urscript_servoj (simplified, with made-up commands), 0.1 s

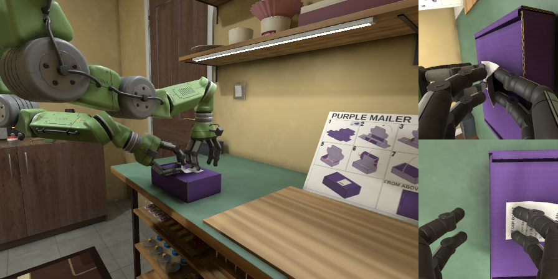R joints -18 7 58 37 45 -127 -120, 552 -41 920, 1 0 -100, -100 -5 -1, 62, tips 18 -38 147, 18 40 146, -18 40 146, -18 -38 147. L joints -53 -55 73 71 -35 -57 77, 446 -46 937, 85 -17 -49, -48 10 -87, 8, tips 18 15 147, 18 -9 146, -18 -10 146, -18 15 147. Torso joints 757. Base. Camera 56 -681 1136, 62 77 -16, 78 -63 1
right: servoj([-0.3217, 0.1212, 1.0089, 0.6515, 0.7773, -2.2091, -2.0881])
right: rq_move(130)
right: set_thumb([0.018, -0.038, 0.147])
right: set_index([0.018, 0.040, 0.146])
right: set_middle([-0.018, 0.040, 0.146])
right: set_ring([-0.018, -0.038, 0.147])
left: servoj([-0.9280, -0.9598, 1.2676, 1.2425, -0.6182, -0.9983, 1.3509])
left: rq_move(239)
left: set_thumb([0.018, 0.015, 0.147])
left: set_index([0.018, -0.009, 0.146])
left: set_middle([-0.018, -0.010, 0.146])
left: set_ring([-0.018, 0.015, 0.147])
set_torso([0.757])
set_base([0.000, 0.000, 0.0000])

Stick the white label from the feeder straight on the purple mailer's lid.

right: servoj([-0.3248, 0.0894, 0.9887, 0.6898, 0.7401, -2.1586, -2.1140])
right: rq_move(135)
right: set_index([0.018, 0.037, 0.148])
right: set_middle([-0.018, 0.040, 0.148])
left: servoj([-0.9494, -0.9763, 1.2711, 1.2582, -0.6148, -1.0183, 1.3692])
left: set_thumb([0.019, 0.013, 0.146])
left: set_index([0.018, -0.011, 0.146])
left: set_ring([-0.018, 0.012, 0.146])
set_base([0.000, 0.000, 0.0001])
